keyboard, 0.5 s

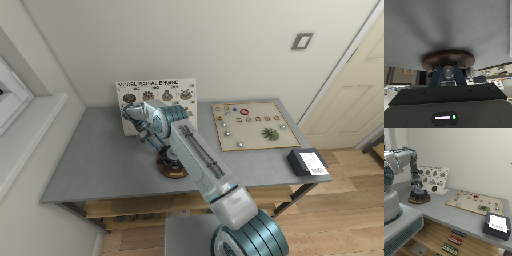R -157 710 518, 60 70 -39, 56 -2 83, 29. Base. Head -5 48. Camera 767, 0 74 67, 100 0 0

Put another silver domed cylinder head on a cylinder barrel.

> z15
